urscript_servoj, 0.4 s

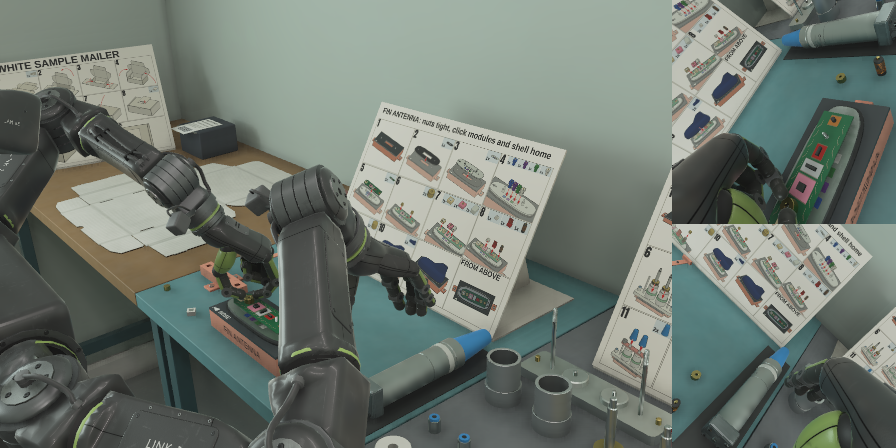R joints 109 72 -73 121 -90 88 -139, 410 -274 153, 0 1 -100, 98 18 1, 96, tips 15 -12 123, 21 106 124, 4 106 125, -13 107 122, -28 104 102. L joints 123 35 -108 122 83 -56 60, 412 40 55, -4 1 -100, -84 54 4, 3, tips 18 -33 107, 19 -57 109, 6 -45 64, -10 -42 57, -22 -41 51. Torso joints 229. Base. Camera -93 -928 641, 53 75 -40, 80 -59 -6
servoj([1.8991, 1.2525, -1.2672, 2.1170, -1.5776, 1.5384, -2.4320]) # right
rq_move(0) # right
set_thumb([0.015, -0.012, 0.123]) # right
set_index([0.021, 0.106, 0.124]) # right
set_middle([0.004, 0.106, 0.125]) # right
set_ring([-0.013, 0.107, 0.122]) # right
set_little([-0.028, 0.104, 0.102]) # right
servoj([2.1392, 0.6167, -1.8934, 2.1332, 1.4511, -0.9805, 1.0475]) # left
rq_move(248) # left
set_thumb([0.018, -0.033, 0.107]) # left
set_index([0.019, -0.057, 0.109]) # left
set_middle([0.006, -0.045, 0.064]) # left
set_ring([-0.010, -0.042, 0.057]) # left
set_little([-0.022, -0.041, 0.051]) # left
set_torso([0.229])
set_base([0.000, 0.000, 0.0000])

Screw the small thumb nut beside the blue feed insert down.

servoj([1.8979, 1.2534, -1.2677, 2.1176, -1.5785, 1.5375, -2.4325]) # right
servoj([1.8409, 0.7036, -1.6246, 1.9436, 1.8481, -0.9752, -0.0259]) # left
rq_move(254) # left
set_thumb([0.018, -0.041, 0.103]) # left
set_index([0.020, -0.049, 0.104]) # left
set_ring([-0.011, -0.043, 0.055]) # left
set_little([-0.022, -0.042, 0.051]) # left
set_base([0.000, 0.000, -0.0002])
